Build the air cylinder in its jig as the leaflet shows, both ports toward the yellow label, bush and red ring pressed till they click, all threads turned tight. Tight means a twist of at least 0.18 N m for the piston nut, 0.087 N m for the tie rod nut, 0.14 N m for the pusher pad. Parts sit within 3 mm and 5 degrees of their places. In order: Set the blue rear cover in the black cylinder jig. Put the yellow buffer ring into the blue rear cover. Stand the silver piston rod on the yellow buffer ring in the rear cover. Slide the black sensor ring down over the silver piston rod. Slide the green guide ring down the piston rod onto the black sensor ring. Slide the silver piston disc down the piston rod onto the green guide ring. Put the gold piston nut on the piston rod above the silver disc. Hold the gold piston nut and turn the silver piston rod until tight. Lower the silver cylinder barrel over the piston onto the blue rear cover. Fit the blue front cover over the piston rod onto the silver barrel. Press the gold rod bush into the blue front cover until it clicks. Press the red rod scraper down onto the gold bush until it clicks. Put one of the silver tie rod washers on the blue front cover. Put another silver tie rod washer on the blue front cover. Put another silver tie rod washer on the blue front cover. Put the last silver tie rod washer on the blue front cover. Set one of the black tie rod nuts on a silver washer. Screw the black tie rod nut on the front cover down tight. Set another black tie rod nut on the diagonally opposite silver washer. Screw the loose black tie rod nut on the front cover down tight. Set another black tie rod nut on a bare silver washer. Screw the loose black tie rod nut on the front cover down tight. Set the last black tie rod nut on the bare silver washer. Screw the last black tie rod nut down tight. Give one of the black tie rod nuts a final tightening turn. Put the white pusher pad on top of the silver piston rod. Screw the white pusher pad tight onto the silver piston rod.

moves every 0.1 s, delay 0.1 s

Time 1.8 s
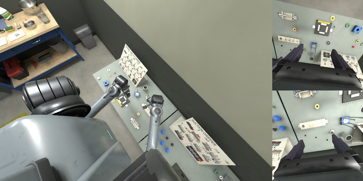C571 R538710283500600500440500580094e520650194 L479693310500600500441500580094e417647244 E553571

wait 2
R502501498502501501500
R506502495505502501500
R511502489507503502500
R516502484510504502500
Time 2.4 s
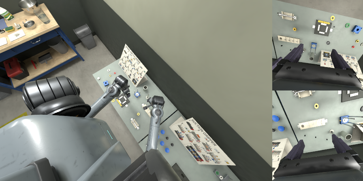C571 R539710282499600504442497581094e519651192 L479693310500600500441500580094e417647244 E553571

R523502478512505500500
R531500468513507497500
R539496459514508495500
R544493448513507491500
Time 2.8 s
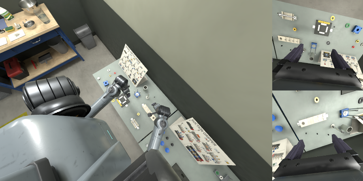C571 R549710272500598521448482584094e512654178 L479693310500600500441500580094e417647244 E553571

R548487439511506487500
R550479433509505484500
R547471430507504482500
R541464431505502480500
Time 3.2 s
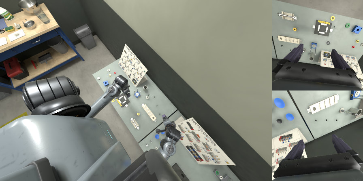C571 R570704246520591537452476585094e501652157 L479693309500600500441500580094e417647244 E553571

R535459437502500479500e485482451
R528457446500498480500e486481458
R520458457499496483500e488482466
R514463468499496485500e490483473
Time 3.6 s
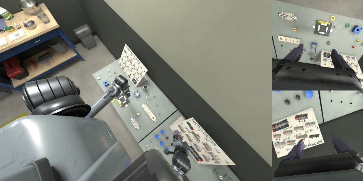C571 R585687218546579540447488584094e493645136 L479693310500600500441500580094e417647244 E553571

R509471478499496489500e492487480
R505482487499497493500e495491488
R503491494e497496494
R501497498500500499500e499499498
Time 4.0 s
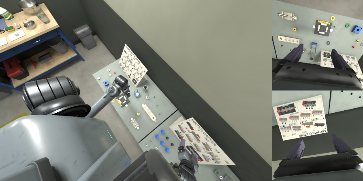C571 R589674207556571542440499580094e490639127 L479694309500600500441500580094e417647244 E553571

R500500500e499500500
Re499500500
hold
L502500501502499498494
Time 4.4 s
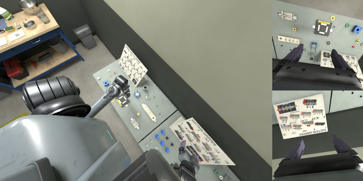C571 R589673207557571542440500580094e489639126 L479694310500600500441500580094e417647244 E553571

L506501504505496494500
L515504509507489492500
L526508516507480493500
L533512521504472495500
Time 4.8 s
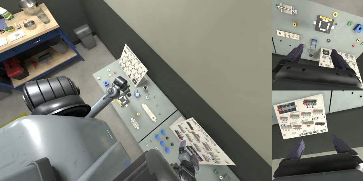C571 R589673206557571542440500580094e489639126 L482694311507600506434500575094e416646243 E553571

L536514522501469498500
L537517520498468501500
L534520520495469502500
L527520515492475502500
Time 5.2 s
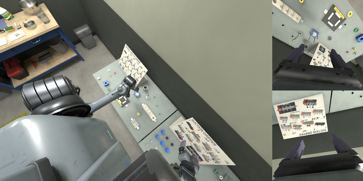C571 R589673207557571542440500580094e489639126 L497701321505599512408500538088e420651264 E553571

L517518506490485502500
L508513502493493501500
L503506500497498500500
hold
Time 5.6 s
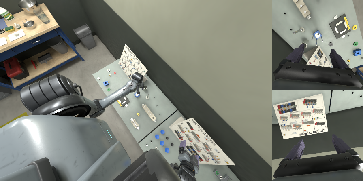C571 R589673207557571542440500580094e489639126 L506709325500600501401500513088e436654268 E553571

hold
L500500500500500500500
R500504500e500505500 L500504500e500505500
R500512500e500513500 L500512500e500513500
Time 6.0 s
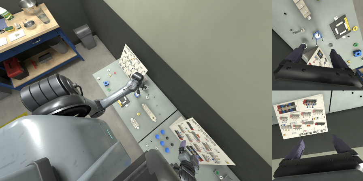C571 R589673207557571542440500580094e489639126 L506709325500600500401500513088e437654268 E553571

R500520500e499519500 L499520500e500519500
R500525500e498520501 L499524500e501521499
R500525500e498520501 L500525500e501520498
R500521500e499520500 L500521500e500520499
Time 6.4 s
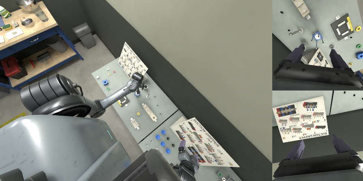C572 R587675206557571542440500580094e487638126 L503711324500600500401500512088e435653267 E553571

R500520500e499520500 L500520500e500520500
R500520500e499520500 L500520500e500520500
R500519500e500520500 L500519500e500520500
R500514500e501520498 L500514500e499520502
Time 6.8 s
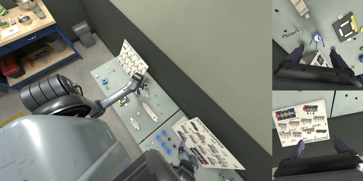C572 R586673208556571543440500580094e486635128 L502708326500600500401500512088e434651268 E553571

R500507500e502514498 L500507500e498514502
Re501505499 Le499505501
hold
hold
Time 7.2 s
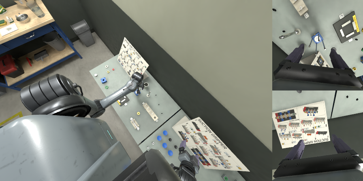C572 R585671207557571542441500580094e485637127 L502707325500600500401500513088e433652269 E553571

hold
L500507500
L501514501
L501523500
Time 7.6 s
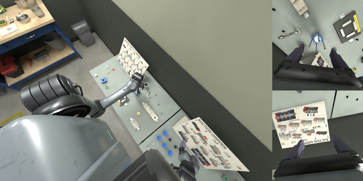C571 R585671207557571542441500580094e485637127 L502709326500600500401500513088e433652268 E553571

L500529500
L499531500
L500528500
L500521500
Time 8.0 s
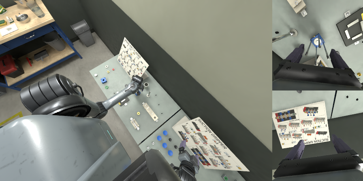C571 R585671207557571542441500580094e485637127 L502721326500600500401500513088e437652266 E553571

L500514500
L500506500
hold
L500500500
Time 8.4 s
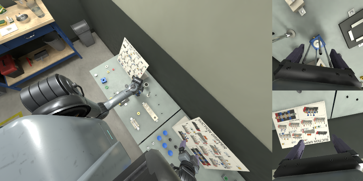C571 R585671207557571542441500580094e485637127 L502726326500600500401500513088e439652265 E553571

L500500500500500500467
L500500500
hold
hold
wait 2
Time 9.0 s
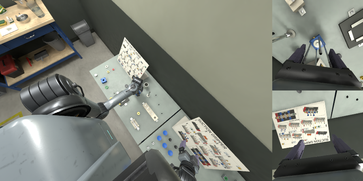C571 R585671207557571542441500580094e485637127 L502726326500600500401500513072e439652265 E553571

hold
hold
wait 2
L498493501500502500500
L496485503500506500500
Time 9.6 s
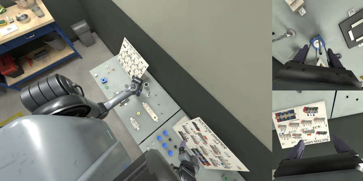C571 R585671207557571542441500580094e485637127 L502726326500600500401500513065e439652265 E553571

L490483508500515500500
R500500501 L483484513500524500500
L479486515500529500500
L478488516500532500500
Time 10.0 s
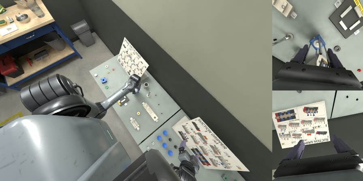C571 R585671207557571542441500580094e485637127 L496719330500600500408500540065e436652265 E553571

L478491516500533500500
L478493516500532500500
L477493516500532500500
L477494517500532500500
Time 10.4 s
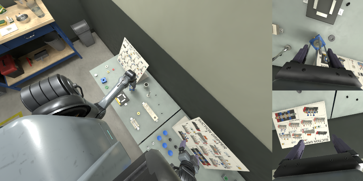C572 R585671207557571542441500580094e485637127 L487716337500600500439500579065e434652264 E553571

L478495516500532500500
L478496516500533500500
L478497517500533500500
L477498517500532500500
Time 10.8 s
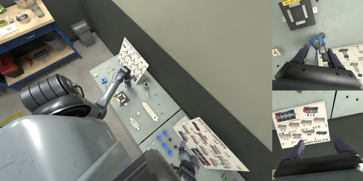C572 R585671207557571542441500580094e485637127 L477714344500600500485501599065e437652264 E553571

L478500516501531500500
L480502515501530500500
L484505511500523501500
L490507508500515500500
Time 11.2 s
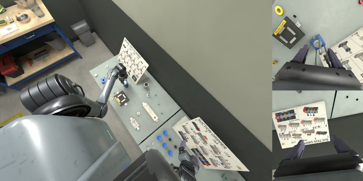C572 R585671207557571542441500580094e485637127 L467715350500600500531500595065e438652268 E553571

L495505504500507500500
L498501501500502500500
hold
hold
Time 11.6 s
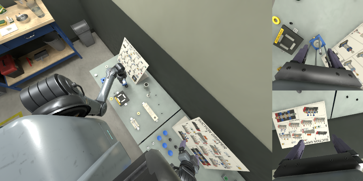C571 R585671207557571542441500580094e485637127 L465717352500600500540500592065e437652270 E553571

B500496503
B499486511
L501499499 B498472522
B497458533
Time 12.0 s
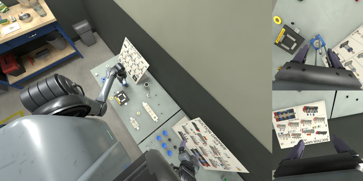C571 R586671207556571543440500580094e485637127 L465717351500600500539500592065e437652270 E553571

B496448541
B496443546
B497442546
B497446543
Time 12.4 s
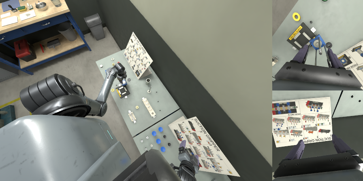C572 R591671207555571544438500578094e491636126 L467717347500600500537500593065e440652268 E553571

B497453538
B498464530
B499478518
B500492507
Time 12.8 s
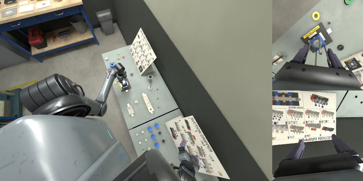C572 R587672208556571542440500580094e486637128 L466718351500600500539500592065e438652271 E553571

hold
hold
hold
hold
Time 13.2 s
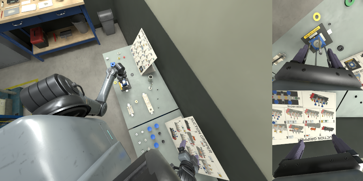C571 R587670208557571542440500580094e487635127 L467715352500600500540500592065e438650270 E553571

hold
hold
L500500499
L501502498
L501505499
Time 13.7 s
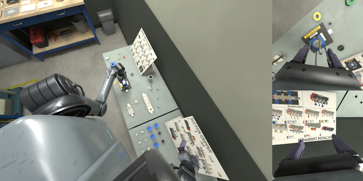C571 R587669207557571542440500580094e487635127 L467716351500600500540500592065e438650270 E553571

L500508501
L500509501
L500508500
L499506500
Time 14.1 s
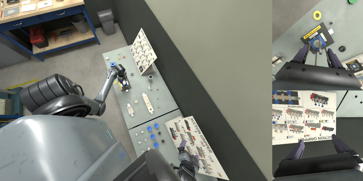C571 R587669207557571542440500580094e487635127 L467720351500600500540500592065e436650271 E553571

L500505500
L500503500
hold
hold
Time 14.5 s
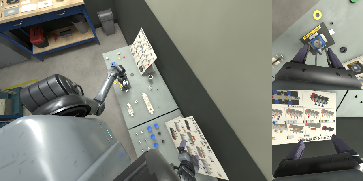C571 R587669207557571542440500580094e487635127 L467722351500600500540500592065e434650272 E553571

L500500500500500500513
hold
hold
hold
hold
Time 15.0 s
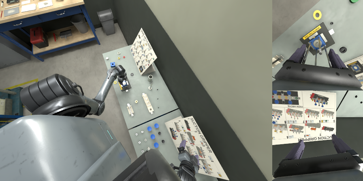C571 R587670207557571542440500580094e487635127 L467722351500600500540500592078e434650272 E553571

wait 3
R500498500 L500498500
R500492500e500492500 L500492500e499492500
R500484500e500483500 L500484500e499483501
R500477500e501479500 L500478500e500479500
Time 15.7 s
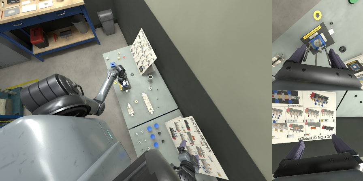C571 R587667208557571542440500580094e487634127 L467719351500600500539500592078e434649272 E553571

R500475500e502480499 L500476500e502480498
R500477500e502480499 L500477500e502480498
R500479500e501480499 L500479500e501480499
R500481500e500480500 L500480500e500480500
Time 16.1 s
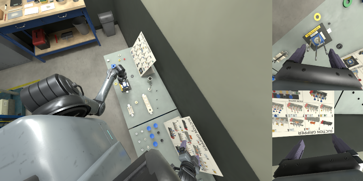C571 R588669209557571542440500580094e489637128 L468721352500600500540500592078e436652272 E553571

R500482500e499480501 L501482500e498480501
R500486500e497480502 L500487500e496480503
Re498488502 L499494500e496488502
hold
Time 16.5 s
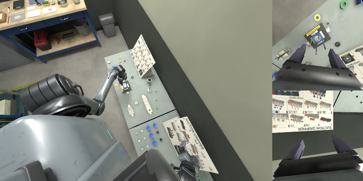C571 R586670209557571542440500580094e486636128 L466722352500600500540500592078e433651273 E553571

R500500500
hold
hold
L500499499501505502500
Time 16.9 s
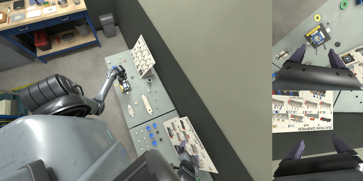C571 R586671209557571542440500580094e486636128 L466723352500600500540500592078e433651273 E553571

L501499499502511504478
L502498500504518507500
L503498499506525509500
L503498499508528509500
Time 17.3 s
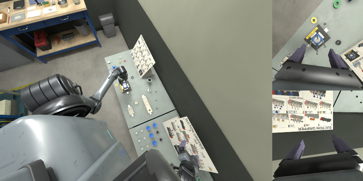C571 R586671209557571542440500580094e486636128 L467722352492600506558500581078e427651276 E553571

L503498499509528508500
L504497500510529507500
L505497500510529506500
L506497500510528505500
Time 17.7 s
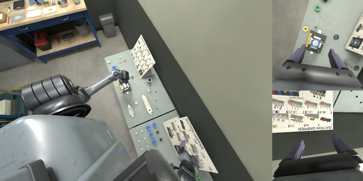C571 R586671209557571542440500580094e486636128 L468721352486596525588500548070e409644288 E553571

L507498499510526504500
L505498499508521502500
L503499499506514501500
L502500499503507500500
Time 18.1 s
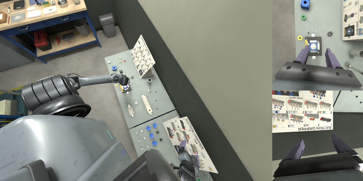C571 R586671209557571542440500580094e486636128 L471720352493590542599500515056e397631307 E553571

hold
hold
hold
B498502499
B493508495
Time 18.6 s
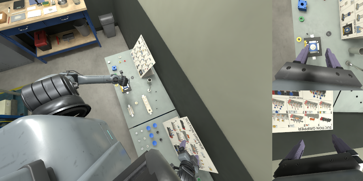C571 R586671209557571542440500580094e486636128 L471720351495590544599500511056e397628311 E553571

B485516489
B476524484
B469531479
B463537475
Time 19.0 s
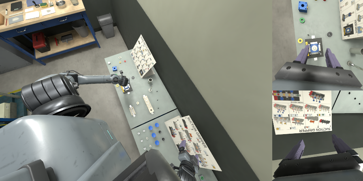C571 R585670208557571542441500580094e484636128 L470720351495590544599500511056e395628311 E553571

B459541473
B456544471
B455546469
B455546469
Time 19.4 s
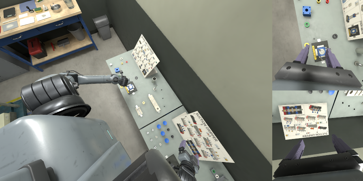C571 R582669212557571541442500581094e481635134 L469719357495590544600500510056e394627317 E553571

B457544471
B460541473
B465536475
B470530479
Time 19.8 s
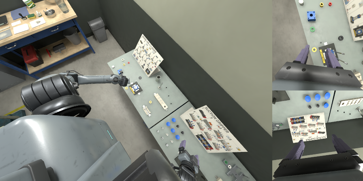C571 R581670204557571542441500581094e481635126 L468719349495590544599500510056e393627309 E553571

B476524484
B483516489
B492508494
L502500499
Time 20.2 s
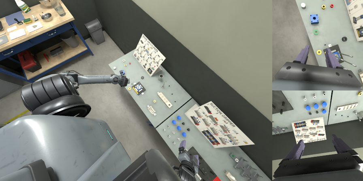C572 R583671211556571542440500580094e483636131 L468720354495590544599500512056e394628313 E553571

hold
hold
hold
hold
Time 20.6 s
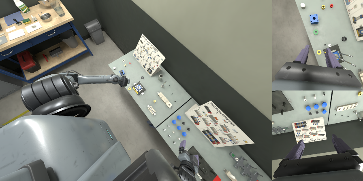C572 R584670212556571543440500580094e485636131 L468720354495590544599500512056e394628313 E553571

L501501500500501500500
L502503500502506500500
L504507500505512500500
L506513499509520499500e504485522
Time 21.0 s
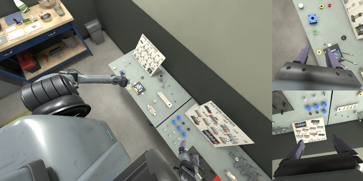C572 R584670212556571543440500580094e484636131 L469721354498589546600500506056e394626315 E553571

L508519498512526499500e507490518
L508522496513530497500e510497512
L510524498513532495500
L510528497513532494500
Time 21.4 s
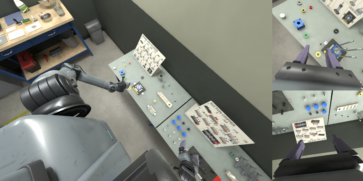C572 R584670212556571543440500580094e484636131 L473730353521580557594499466056e397622323 E553571

L511531494512531493500
L510536493510528492500
L509540494508525492500
L507538494506518494500
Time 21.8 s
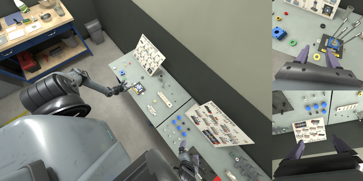C572 R584670212556571543440500580094e485636131 L477744351554566553570500429056e404630318 E553571

L504531496503510497500
L502520497501504499500
L500508500500501500500
hold
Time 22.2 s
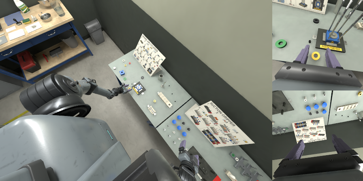C572 R584670212556571542440500580094e484636131 L479756349564561547559500420056e416640308 E553571

hold
L500508500
L500516500
L501518499
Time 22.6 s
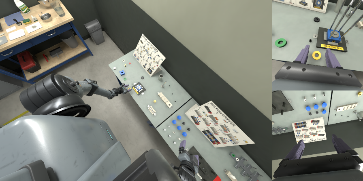C572 R584671212556571543440500580094e485636131 L478758350563562547559500419056e418642306 E553571

L500515500
L499509499
hold
hold
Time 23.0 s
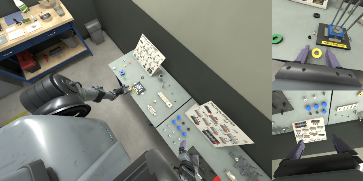C572 R584670211556571542440500580094e484636131 L479763349564561547559500420056e430647296 E553571

L499500501500500500466
hold
hold
hold
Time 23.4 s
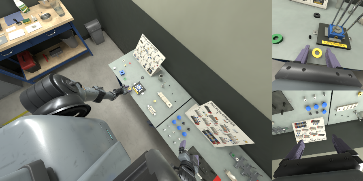C572 R584670212556571543440500580094e485636131 L478763349564561547559500419050e431648296 E553571

hold
hold
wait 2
L502491502
L502481501
